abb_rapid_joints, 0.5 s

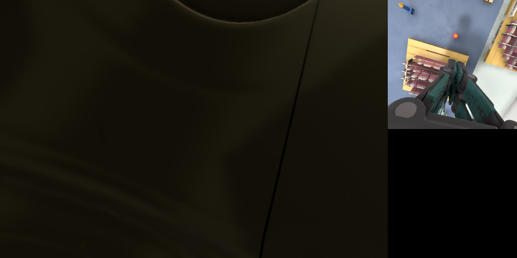R joints 133 11 32 81 -33 -64 -25, 848 -75 961, -1 0 -100, 85 -53 -1, 1. Torso joints 505. Camera 232 -288 1229, 83 18 -53, 25 -97 6
MoveAbsJ [132.9,10.7,32.0,81.3,-33.1,-64.1,-25.3], vmax, fine, tool0;
g_MoveTo 0.8;
Set_torso [505.0];

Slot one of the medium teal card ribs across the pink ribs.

MoveAbsJ [130.5,10.6,31.7,82.2,-34.8,-60.9,-24.2], vmax, fine, tool0;
g_MoveTo 0.0;
